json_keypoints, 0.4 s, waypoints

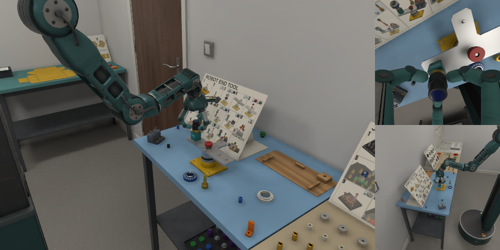R 574 110 990, 0 0 -100, -83 -55 0, 35, tips 0 -26 136, 22 13 136, -22 13 136. Base. Camera -56 -765 1529, 50 75 -44, 83 -56 -2
{"arm": {"points": [573.5, 110.4, 1109.5, 596.6, 125.2, 989.5, 550.4, 94.5, 989.6], "thumb": [0.0, -26.5, 135.9], "index": [22.4, 12.9, 136.1], "middle": [-22.3, 12.9, 135.8]}, "base": [0.0, 0.0, 0.000]}

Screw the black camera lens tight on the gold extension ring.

{"arm": {"points": [574.7, 109.2, 1110.3, 579.0, 136.6, 990.2, 569.1, 81.1, 990.4], "thumb": [0.0, -26.0, 136.0], "index": [22.9, 13.6, 136.1], "middle": [-22.8, 13.6, 135.8]}}
